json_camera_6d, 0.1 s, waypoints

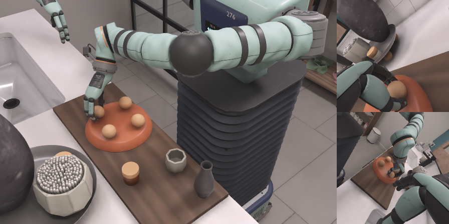R -321 -239 994, -1 74 68, 55 57 -61, 81, tips 13 -10 103, 18 89 104, 3 90 105. L -199 -2 938, -1 74 67, 32 -64 70, 31, tips 13 -17 104, 18 -60 105, 3 -61 105. Base. Camera 696, 0 -74 -68
{"right": {"position": [-0.321, -0.239, 0.994], "rotation": [0.834, -0.370, 0.410, 0.552, 0.568, -0.611], "gripper": 0.081, "thumb": [0.013, -0.010, 0.103], "index": [0.018, 0.089, 0.104], "middle": [0.003, 0.090, 0.105]}, "left": {"position": [-0.199, -0.002, 0.938], "rotation": [-0.947, -0.221, 0.234, 0.322, -0.636, 0.702], "gripper": 0.031, "thumb": [0.013, -0.017, 0.104], "index": [0.018, -0.060, 0.105], "middle": [0.003, -0.061, 0.105]}, "base": [0.000, 0.000, 0.000]}

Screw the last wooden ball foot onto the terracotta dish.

{"right": {"position": [-0.321, -0.239, 0.994], "rotation": [0.828, -0.371, 0.420, 0.560, 0.566, -0.605], "gripper": 0.081, "thumb": [0.013, -0.010, 0.103], "index": [0.018, 0.089, 0.104], "middle": [0.003, 0.090, 0.105]}, "left": {"position": [-0.198, -0.002, 0.940], "rotation": [-0.660, -0.513, 0.548, 0.751, -0.446, 0.487], "gripper": 0.015, "thumb": [0.016, -0.051, 0.092], "index": [0.016, -0.037, 0.097], "middle": [0.004, -0.048, 0.102]}, "base": [0.001, -0.001, 0.001]}
